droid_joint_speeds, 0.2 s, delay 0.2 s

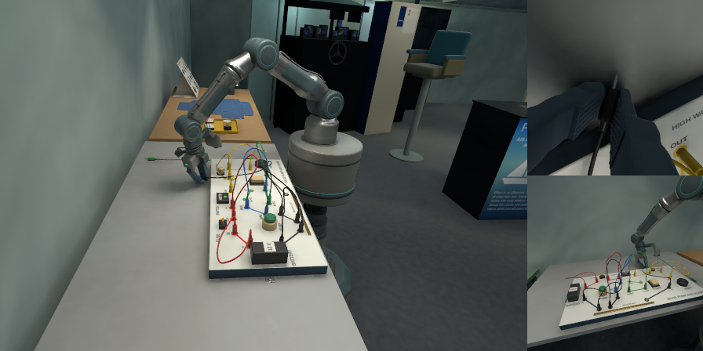R joints -45 54 83 -11 61 -113, 460 371 19, -9 -33 -94, -25 -91 34, 13. Torso joints 192. Base. Camera 5 1491 629, 17 -88 -44, -97 -22 7

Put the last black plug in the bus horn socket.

[0.17, 0.31, -0.71, -0.09, 0.32, -0.40, 0.91, 0.000, 0.000, 0.000, 0.00]
